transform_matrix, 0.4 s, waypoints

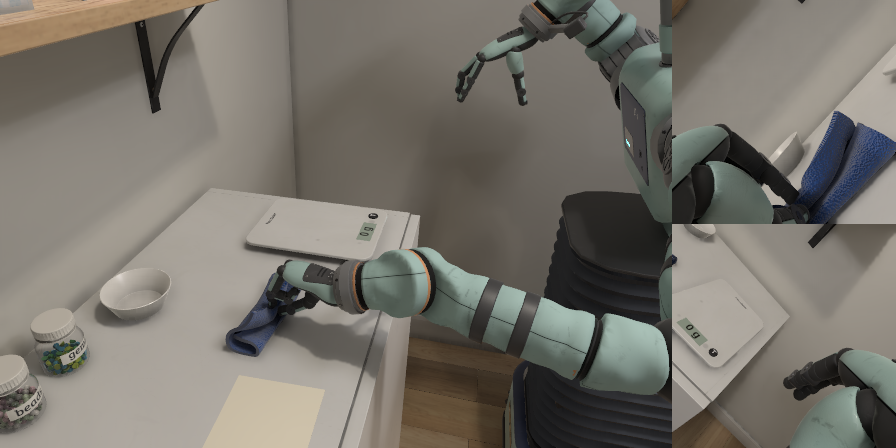R 397 80 1025, 0 0 -100, 100 0 0, 81, tips 13 -10 103, 18 89 104, 3 90 105. L 645 455 824, 55 -3 -83, -83 4 -55, 0, tips 13 -33 103, 14 -48 105, 6 -38 53. Camera 425 957 1270, 23 -83 -50, -96 -26 0
right matrix: 0.000 1.000 -0.003 0.397 1.000 0.000 -0.002 0.080 -0.002 -0.003 -1.000 1.025; gripper: 0.081; thumb: 0.013 -0.010 0.103; index: 0.018 0.089 0.104; middle: 0.003 0.090 0.105
left matrix: -0.053 -0.831 0.554 0.645 -0.999 0.043 -0.031 0.455 0.002 -0.555 -0.832 0.824; gripper: 0.000; thumb: 0.013 -0.033 0.103; index: 0.014 -0.048 0.105; middle: 0.006 -0.038 0.053

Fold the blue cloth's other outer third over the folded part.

left matrix: -0.053 -0.832 0.552 0.642 -0.999 0.042 -0.032 0.456 0.003 -0.552 -0.834 0.830; thumb: 0.013 -0.030 0.103; index: 0.013 -0.049 0.104; middle: 0.006 -0.037 0.057
